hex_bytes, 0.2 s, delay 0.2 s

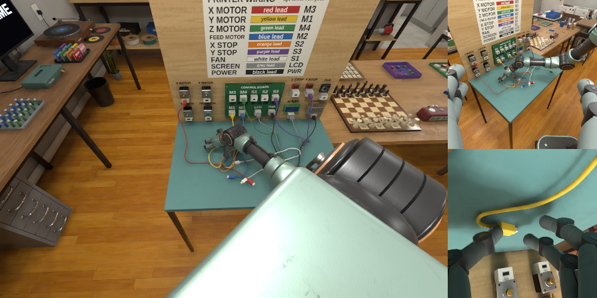R -54 720 609, -42 77 49, -86 -16 -48, 32, tips 0 -32 146, 12 27 146, -12 8 146. L -351 193 113, 70 29 65, 68 0 -73, 126, tips 0 75 145, 12 -74 147, -12 -74 147. Base. Camera 746, 0 78 62, 100 0 0

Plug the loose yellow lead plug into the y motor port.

7EA80E7E4800800800B66800800800800800800800800800800800800800800800000800800800800800800800800800800800800
